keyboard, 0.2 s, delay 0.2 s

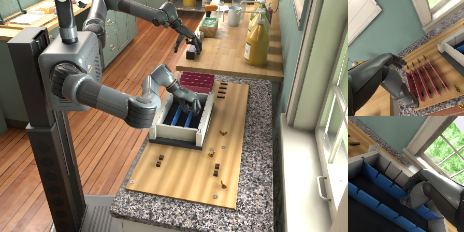R 76 799 1249, 10 99 -2, 97 -10 -21, 14, tips 17 32 124, 25 62 124, 6 62 125, -13 40 67. L 71 660 1608, 0 100 0, -99 0 11, 96, tips 17 12 122, 29 -106 123, 6 -107 124, -13 -40 67. Base. Camera 874, 0 55 84, 100 0 0

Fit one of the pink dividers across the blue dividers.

R> r37 s3 q1 L> d4 f8 s10 e11 l1 x25 thumb 0 -10 -1 index 0 9 0 middle 0 10 0
